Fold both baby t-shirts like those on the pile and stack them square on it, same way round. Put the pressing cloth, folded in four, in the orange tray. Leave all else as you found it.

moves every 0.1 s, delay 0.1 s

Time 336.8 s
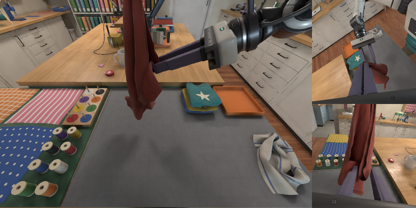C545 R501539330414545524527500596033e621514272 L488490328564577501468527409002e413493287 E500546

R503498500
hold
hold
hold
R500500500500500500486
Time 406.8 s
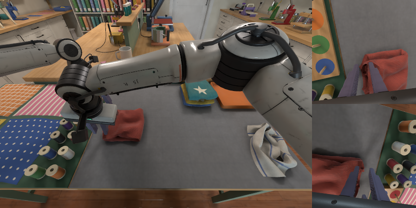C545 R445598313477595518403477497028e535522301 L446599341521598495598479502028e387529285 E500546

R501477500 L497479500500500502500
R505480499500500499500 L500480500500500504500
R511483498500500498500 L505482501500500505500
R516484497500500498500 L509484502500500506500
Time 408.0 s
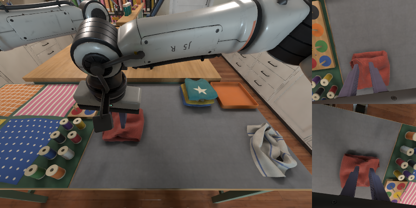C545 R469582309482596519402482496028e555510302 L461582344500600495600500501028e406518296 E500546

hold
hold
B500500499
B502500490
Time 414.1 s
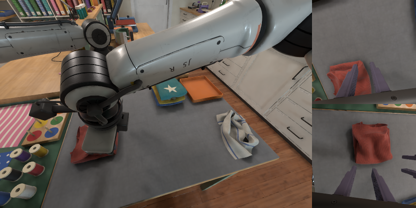C545 R466587299480595522506479598043e551506300 L457590335494600493599507514034e401520294 E500546

R499503501497512503500 L499503498499499501500
R499503500497512502500 L499502497499498501500
R499503500498512502500 L499502497
R498503500498512503500 L498502497500499500500
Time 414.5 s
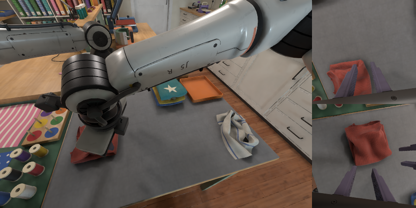C545 R465588299480596522524483596043e550506299 L456591334492599492598509516037e401521294 E500546

R498502500498512503500e498497498 L498502498500499500500
R498503501498512503500 L499503498500499501500e500497499
R498503500498512503500 L499502498500499501500
R498503500497512503500 L500502498
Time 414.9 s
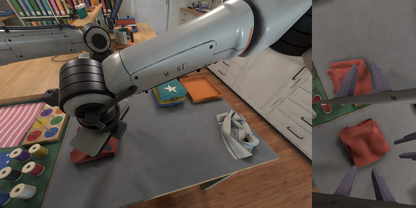C545 R464589299480595523542488590043e549506299 L455592333492599492598510517037e400520294 E500546

R498503501497512503500 L499502497500499500503
R498503501498512503500 L498502497500499501500
R499503500498512503500 L499502497500499501500
R499503500498512503500 L499502498500499501500
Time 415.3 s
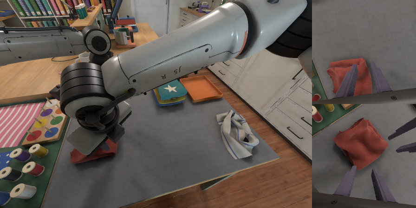C545 R463591299480595523559493581043e548506299 L455593331491599492598510519040e400520293 E500546

R498504500498512503500 L499503498
R497504500497512503500 L499503497499499500500
R497503501497512503500 L498502497499498500500
R498503501498512502500 L498502498
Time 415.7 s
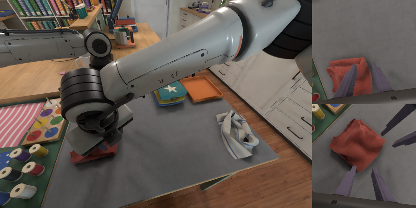C545 R463592299480595523573499568043e547507299 L454594330491599491597511520040e399521293 E500546

R498504500498512502500 L499502498500499501500
R498504500498512503500 L499502497500499501500
R498504501498512503500 L499502497500499501500
R498504501498511503500 L499503498
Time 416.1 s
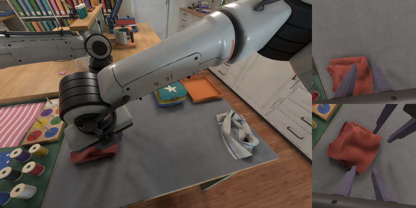C545 R462594300480595523584505554043e545507299 L454595329490599491597512522040e399521293 E500546

R498503501498510503500 L499503498500499500503
R498503501498510502500 L499502498
R498503500498509502500 L499501498500499501500
R499502500498508502500 L499501498
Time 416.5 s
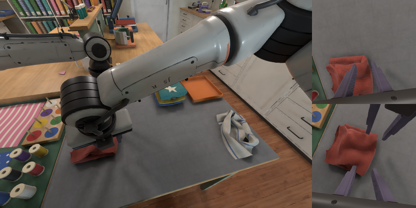C545 R461596300480595523591509540043e544508299 L453596328490599491596512523040e399521293 E500546

R499502501499507502500 L499501498
R499502501499506501500 L499501499
R499502500499505501500 L499502499499499500500
R499502500499505501500
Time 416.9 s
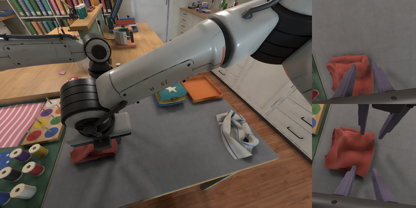C545 R460596300480595523595512530043e543509299 L453597328489599491596513524043e398522293 E500546

R499501500499504501500 L500501499
hold
R500500500
hold
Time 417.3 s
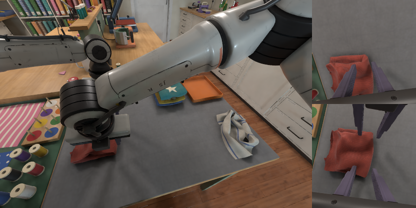C545 R460597300480595523596514525043e543509299 L453597327489599490596513524043e398522293 E500546

hold
R500506500 L500506500
R500512500 L500512499
R500514500 L500515499500500501500
R500514499e496502500 L501514500
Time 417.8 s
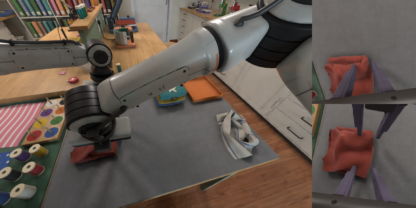C545 R460601300480595523596514525043e542511300 L453601327488599490596514524043e399524293 E500546

R500514499500501501500e496503500 L501514499
R499512500 L501513499
R500508500500500500500 L500508500
hold
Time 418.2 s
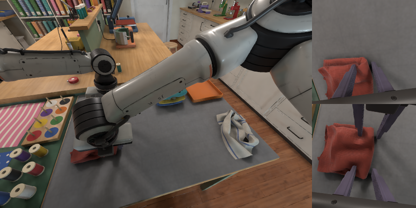C545 R460606300480595523596514525043e541512300 L453606327488599490596514524043e399526294 E500546

L500500500
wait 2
R500501500 L500502500
R499502501 L500503500
R499502501 L499504499
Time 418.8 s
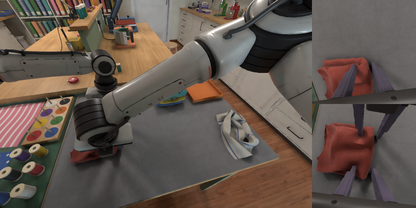C545 R460606300480595523596514525043e541513300 L453607327488599490596514524043e399526294 E500546

R500502500 L499503499
R500503500 L499503500
R499503501 L500503500
hold
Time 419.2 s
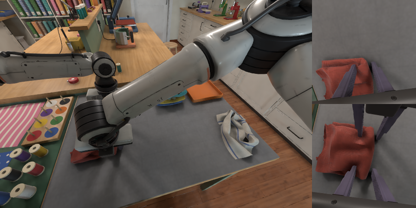C545 R460607300480595523596514525043e540513300 L453608327488599490596514525043e399527294 E500546

R500501500 L500502500
R500501500 L499502500
R500502501 L499502500
R500502501 L499503500
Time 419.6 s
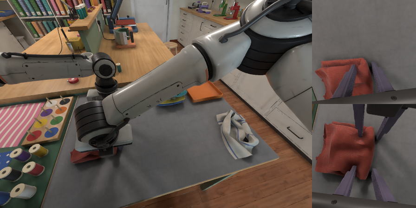C545 R459608301480595523596514525043e540514300 L453608327488599490596514524043e399527294 E500546

hold
R500502501
R499502501500500500495 L499503500500499500495
R498502501 L498503500
R497502500500500500490 L497503499500500500490
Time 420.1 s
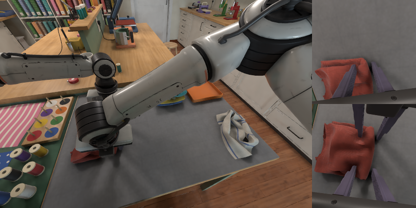C545 R459608301480595523596514525039e540514300 L453608327488599490596514525043e398527294 E500546

R497502500 L496503499
R498502500500500500494 L497502499500500500493
R497502500 L497502499
R498502500500500499495 L497503500500500500496
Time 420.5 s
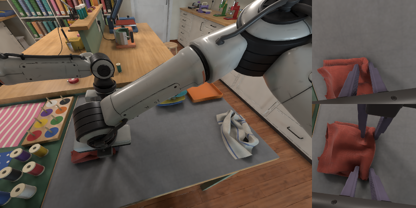C545 R458608301479595523596515525027e539514300 L452608326488599490596514525027e398527294 E500546

R497502500 L497502500
R497502500500500499494 L497502499500500499494
R497502500500500500500 L497503499
R497502500500500500495 L497503499500500500494
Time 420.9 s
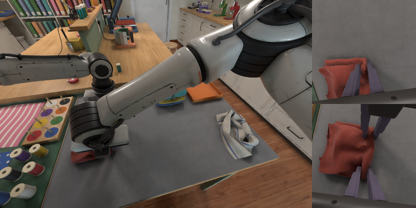C545 R457608300480595523596514525018e538514300 L451608326488599490596514525018e397527293 E500546

R497502500 L496503499
R497502500500500500493 L495503499500500500493
R496502499500500500493 L494503499500500500493
R496503498 L493504499500500500495
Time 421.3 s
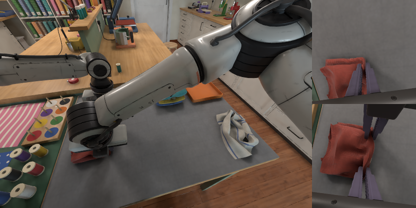C545 R455608300479595524596515525008e537515300 L450608326488599490596514525010e395527292 E500546

L494503499500500501495
R497502499
R498502499
L498502501500500500500
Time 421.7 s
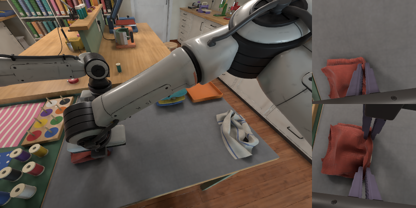C545 R455608300480595524596514525008e536515300 L449608325488599490596514525008e395527292 E500546

hold
hold
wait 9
R498496499499500499500 L498496501500500500500
R498490498 L497489501
